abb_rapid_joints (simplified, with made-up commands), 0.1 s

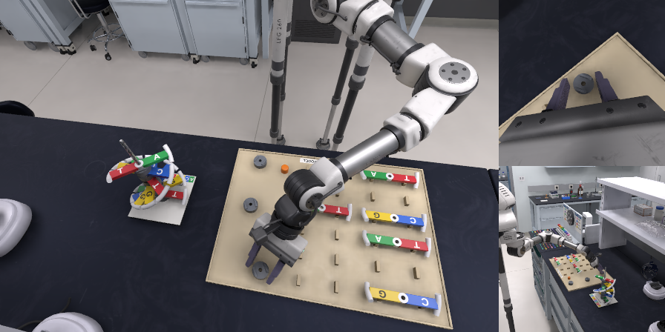R joints -43 85 100 95 117 44 -35, 892 -111 38, 56 -32 -76, -48 -88 2, 49. Torso joints 677. Base. Camera 1009 -79 668, -52 -14 -84, -17 98 -6
MoveAbsJ [-43.5,85.3,100.1,95.3,116.7,44.2,-34.6], v10, fine, tool0;
g_MoveTo 48.9;
Set_torso [676.6];
Set_base [0.0,0.0,0.0];

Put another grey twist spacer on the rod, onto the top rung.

MoveAbsJ [-43.4,84.7,100.6,95.0,117.6,43.8,-34.8], v60, fine, tool0;
